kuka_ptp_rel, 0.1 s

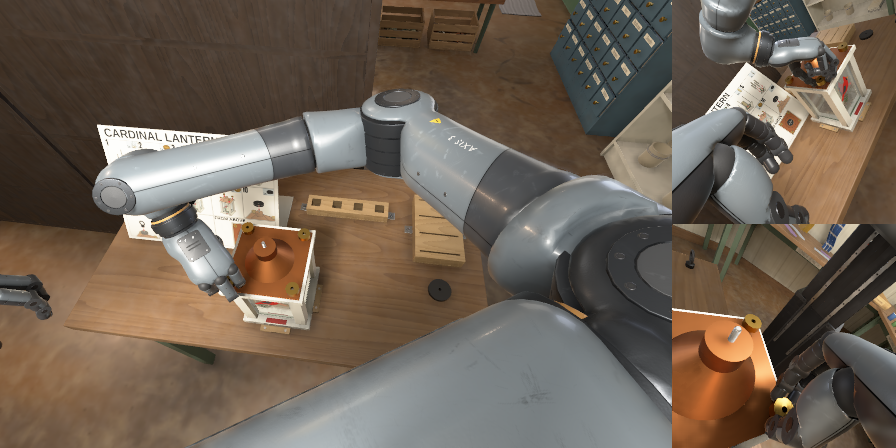R joints 72 18 -75 88 108 -100 -110, 393 63 1067, 0 0 -100, -97 -26 0, 16, tips 16 29 124, 25 60 125, 6 63 124, -14 43 57. L joints 93 124 -121 120 -47 45 104, 385 329 1168, -1 1 -100, -50 87 1, 45, tips 17 -16 123, 26 -77 125, 6 -77 125, -13 -40 66. Torso joints 854. Base. Head -23 57. Camera 114 -27 1595, 50 -21 -84, -39 -92 0

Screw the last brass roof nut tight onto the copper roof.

R: PTP_REL {A1 -0.14, A2 0.25, A3 0.20, A4 0.15, A5 0.13, A6 0.32, A7 0.76}
R: GRIP(0.8)
